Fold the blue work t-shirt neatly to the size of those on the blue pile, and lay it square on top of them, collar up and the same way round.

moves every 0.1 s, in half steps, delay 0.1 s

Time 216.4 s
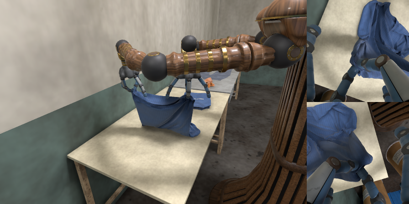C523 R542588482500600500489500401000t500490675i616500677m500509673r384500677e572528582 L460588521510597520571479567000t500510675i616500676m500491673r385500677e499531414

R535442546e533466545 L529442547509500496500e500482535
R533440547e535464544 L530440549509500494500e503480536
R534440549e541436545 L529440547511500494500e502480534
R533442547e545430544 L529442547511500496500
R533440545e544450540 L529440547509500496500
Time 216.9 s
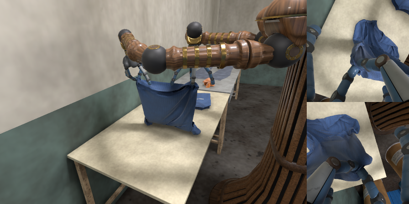C523 R551572495499600500489500401000t500490675i616500677m501509673r384500677e583513594 L468572535514595529570470565000t500511675i616500676m500491673r385500677e499525421

R531438547 L527440546509500496500
R530440549e548468540 L527440548511500496500
R529440547e558438536 L527442548511500496500
R531440545e559440534 L527440548509500496500
R531440545e555464532 L527440546509500496500
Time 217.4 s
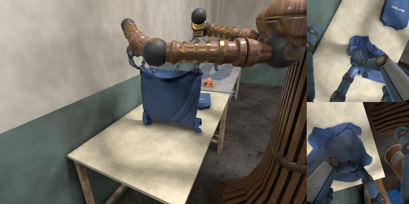C523 R559556508499600500489500401000t500490675i616500677m501508673r384500677e598499605 L475556549518591537568461562000t500511675i616500676m500491673r385500677e501520430

R529440547 L527438546511500496500
R527440548e552482529 L525440546511500496500
R527440548e566456526 L525440546509500496500
R527440546e571446521 L527440546509500496500
R527438544e561466519 L527438546509500496500
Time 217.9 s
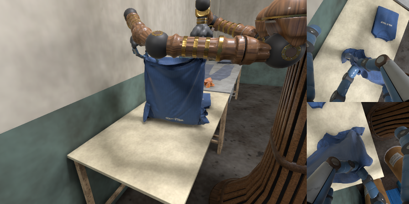C523 R567539522499600500489499401000t500490675i616500677m501508673r384500677e616488612 L482539563522587545566453558000t500511675i616500676m500491673r385500677e504513440

R527438544 L525438544509500496500
R527438546 L525438544509500496500
R527440546 L525438544509500496500
R527440544e551480511 L525440544509498496500
R525438544e570456505 L525438544510498498500
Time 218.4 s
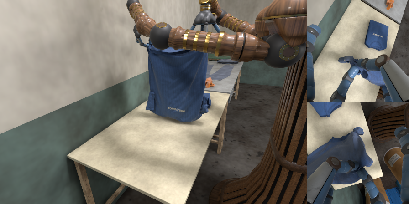C523 R575522535499600499490499401000t500490675i616500677m501508673r384500677e632484617 L489522576526582552564446554000t500511675i616500676m500491673r385500677e509505452

R526438542e564462502 L526438542510500498500
R526440540e544484504 L526440540509500496500
R521446537 L521446537509500496500
R516454532 L516454532508500499500
R513464524e516494501 L512464522506498499500
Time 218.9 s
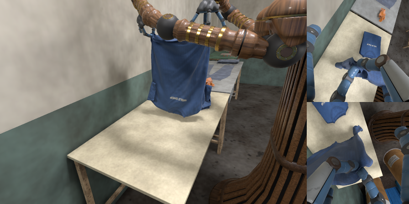C523 R581506547500600499490499401000t500490675i616500677m501508673r384500677e645478618 L495506589529576558562439549000t500511675i616500676m500491673r385500677e517497464

R511472516e528480497 L511472514506498499500t500482488
R507480507e529476492 L509480506
R506488501e521482494 L509486502
R504494499e510492498 L504492499502500500500
hold
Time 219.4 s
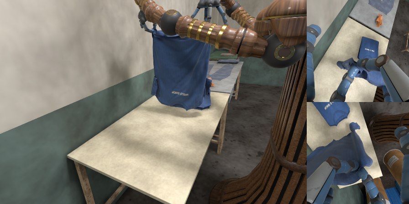C523 R583501551500600500490500401000t500490675i616500677m501509673r384500677e652473616 L497500593529575560562438548000t500511675i616500676m500491673r385500677e520494467

hold
hold
hold
hold
R503496493 L504496491
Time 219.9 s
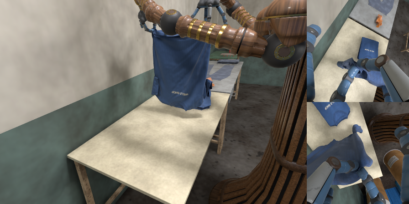C523 R583501552500600500489500401000t500490675i616500677m501509673r384500677e652473616 L497501594529574560561437548000t500511675i616500676m500491673r385500677e520495467

R502496491 L502496489
R502498491 L500498490
hold
hold
R501498496
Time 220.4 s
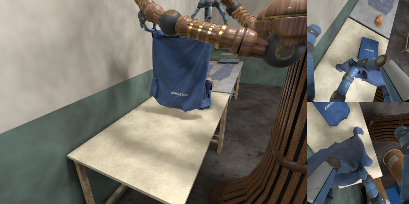C523 R583501551500600500489500401000t500490675i616500677m501509673r384500677e652473616 L497501592529574560561437548000t500511675i616500676m500491673r385500677e519495466

hold
hold
L503498493500500500500
hold
hold
